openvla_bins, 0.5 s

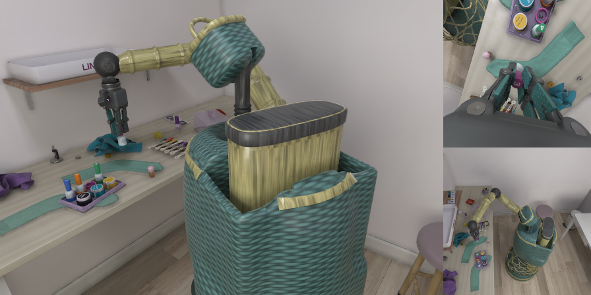R -373 -69 1179, 5 91 42, -88 -16 45, 15. Base. Camera 597, -4 -91 -42

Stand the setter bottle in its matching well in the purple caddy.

70 168 71 128 128 128 22 128 128 128
